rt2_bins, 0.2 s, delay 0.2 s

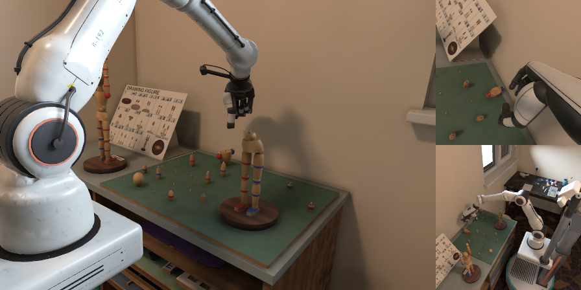R 750 79 179, -1 0 -100, 84 55 -1, 27, tips 23 33 155, 23 100 157, 9 62 105, -14 57 93, -31 56 84. Base. Camera -158 -517 435, 78 56 -29, 59 -81 4

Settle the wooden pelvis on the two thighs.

0 138 138 117 126 127 157 204 128 128 128 128 128 128 128 128 128 128 128 128 128 128 128 128 128 128
